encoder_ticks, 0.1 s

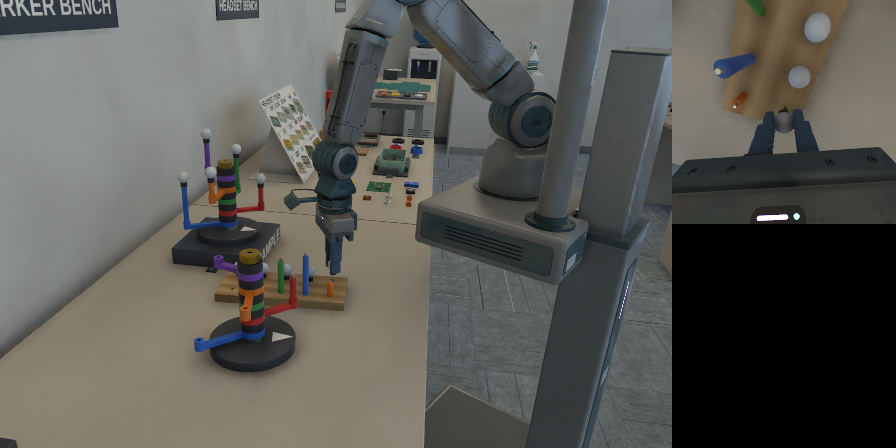R joints -49 42 10 122 -23 17 22, 280 348 61, 0 -1 -100, 84 -55 0, 21. Torso joints 603. Base. Camera -360 1142 563, 58 -72 -37, -77 -63 3
1486,2530,2159,3441,1785,2245,2297,21,603,0,0,2048

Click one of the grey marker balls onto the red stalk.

1483,2497,2188,3421,1807,2303,2299,0,603,0,0,2048
